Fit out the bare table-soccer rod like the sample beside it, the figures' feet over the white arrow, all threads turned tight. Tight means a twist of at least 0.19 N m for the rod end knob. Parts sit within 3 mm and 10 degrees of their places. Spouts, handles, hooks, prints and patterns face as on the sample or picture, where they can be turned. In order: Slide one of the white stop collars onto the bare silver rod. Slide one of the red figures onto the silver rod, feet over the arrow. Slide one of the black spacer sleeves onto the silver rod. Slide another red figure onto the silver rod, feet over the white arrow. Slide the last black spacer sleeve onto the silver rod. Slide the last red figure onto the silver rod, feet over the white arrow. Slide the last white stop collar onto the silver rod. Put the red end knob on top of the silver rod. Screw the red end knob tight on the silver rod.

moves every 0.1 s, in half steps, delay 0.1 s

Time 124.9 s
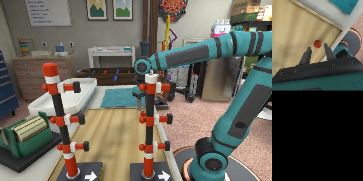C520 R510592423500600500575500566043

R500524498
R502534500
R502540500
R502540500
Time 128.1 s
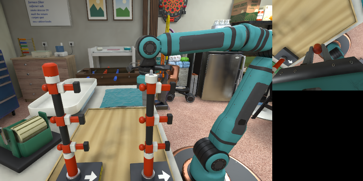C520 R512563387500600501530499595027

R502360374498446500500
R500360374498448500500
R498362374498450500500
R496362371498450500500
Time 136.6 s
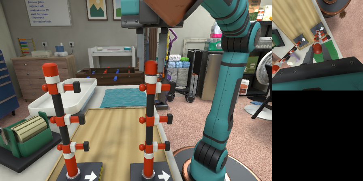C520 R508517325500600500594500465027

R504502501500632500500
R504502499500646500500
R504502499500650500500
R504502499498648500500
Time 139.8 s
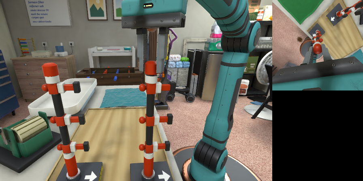C520 R508517325500600500412500547027

hold
R502500500500478502512
R502500500500450502500
R504498501500414500500
R504496501500384500500
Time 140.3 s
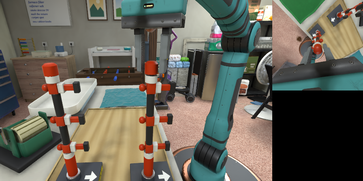C520 R508518325500600500406500535039

R504496503500364500500
R502498502500354500500
R502498502500352502500
R502498502500350502500
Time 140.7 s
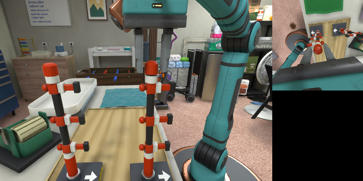C520 R509518325500600500409500459039

R502498502500350502500
R504496503500350500500
R504498503500350500500
R504498503500350500500
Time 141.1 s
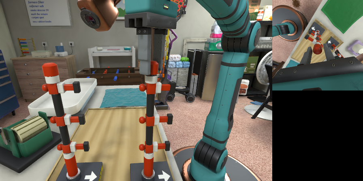C520 R509518325500600500455500411039

R502498502500350500500
R502498502500350500500
R502496502500350500500
R502498500500350500500
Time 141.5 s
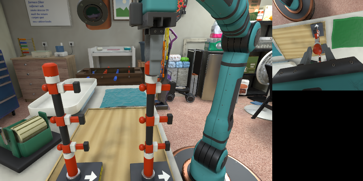C520 R509518325500600500531500405039

R502498502500350500500
R502498502500350500500
R502498502500350500500
R502498502500350500500
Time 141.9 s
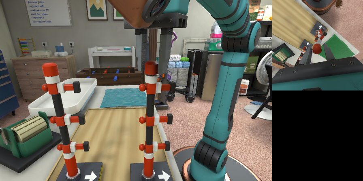C520 R509518325499600500589501454039

R502498502500348500500
R502498502500348498500
R502498502500350498500
R502498500500350498500
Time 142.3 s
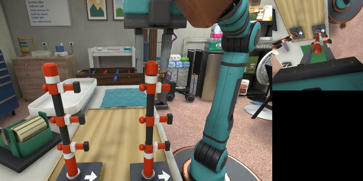C520 R509518325499600500595501531039

R502498500500350500500
R502496500500350500496
R502496502500350500500
R502496502502352500500
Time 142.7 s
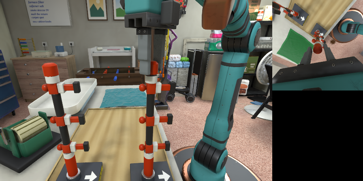C520 R509518325500600499546501589035

R502498502502370500500
R502498500502392502465
R502498500500430500500
R502498500500460500500
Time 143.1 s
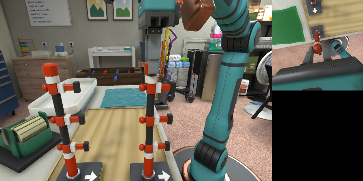C520 R509518325500600500481500598027

hold
hold
hold
hold
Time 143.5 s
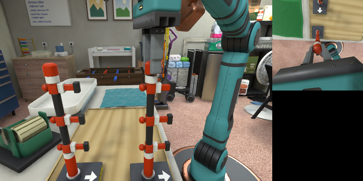C520 R509518325500600500469500595027

hold
R502500500500516500500
R502500500500536500500
R502502500500572500500
R502502500500602500500
